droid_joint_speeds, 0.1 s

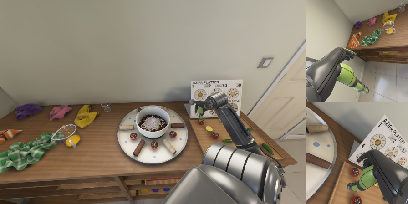R joints -29 43 58 121 39 -91 26, 264 -589 148, -3 -5 -100, 71 -71 1, 50, tips 15 2 125, 15 91 126, 7 44 74, -9 41 66, -22 39 59. L joints 49 112 -5 108 113 -90 15, 290 439 469, 0 0 -100, -100 0 0, 96, tips 15 12 123, 21 -106 124, 4 -106 125, -13 -107 122, -28 -104 102. Torso joints 461. Base. Head -40 37. Camera 86 -56 614, 61 -51 -60, -64 -77 0

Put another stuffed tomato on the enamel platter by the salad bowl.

[-0.32, -0.53, 0.40, 0.01, -0.12, 0.21, 0.01, 0.47, 0.000, 0.000, 0.000, 0.000, 0.000, 0.000, 0.000, 0.000, 0.000, 0.000, 0.000, 0.000, 0.000, 0.000, 0.000, -0.01, 0.00, 0.01, 0.00, 0.00, 0.00, 0.00, 0.00, 0.000, 0.000, 0.000, 0.000, 0.000, 0.000, 0.000, 0.000, 0.000, 0.000, 0.000, 0.000, 0.000, 0.000, 0.000, -0.002, 0.000, 0.000, 0.00, 0.00, 0.00]
